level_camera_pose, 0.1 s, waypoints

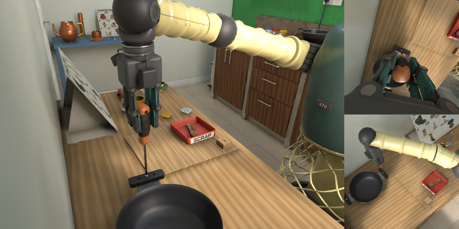R -66 280 514, 0 100 1, 86 -1 51, 31. Base. Camera 531, 0 46 89, 100 0 0
R483570378500600501586499551031 B500500500

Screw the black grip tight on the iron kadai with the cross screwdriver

R484570378500600501572499569021
